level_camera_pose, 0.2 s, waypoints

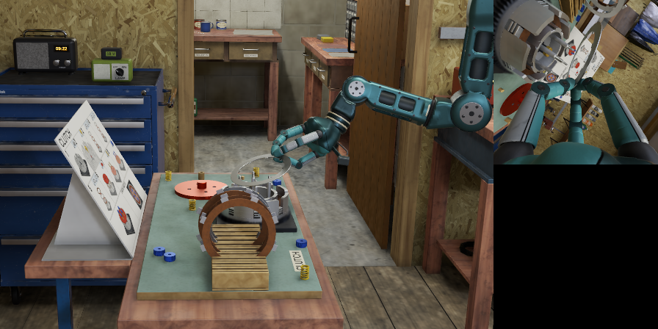R 79 429 1606, -86 27 -42, -24 -96 -12, 0, tips 0 -9 152, 4 2 151, -5 3 151. Base. Camera 597, 0 27 96, 100 -2 0
R520607652414527458476404488000t500500500i500500500m500500500 B500500500

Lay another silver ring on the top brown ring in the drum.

R520607651414527458476404488040t500530479i467481467m534480465
